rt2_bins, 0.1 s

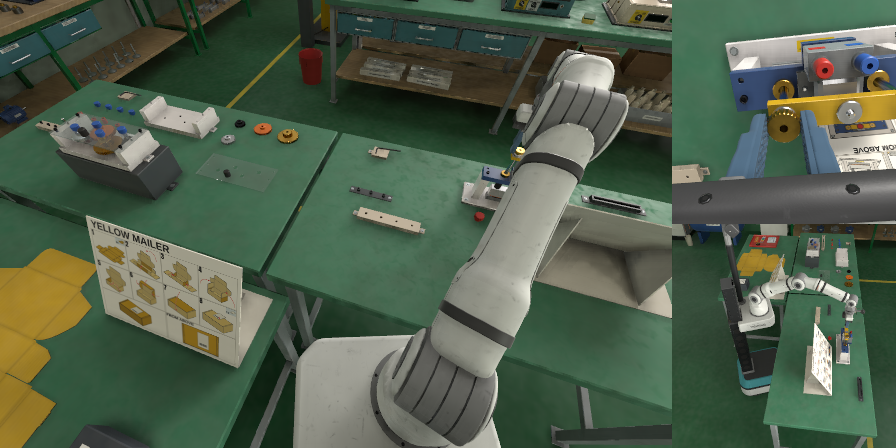R 648 -402 216, 0 0 -100, -38 -93 0, 26. Base. Head -2 53. Camera -3 147 764, 60 -2 -80, -4 -100 0

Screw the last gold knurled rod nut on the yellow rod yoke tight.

0 128 128 128 128 128 146 160 128 128 128 128 128
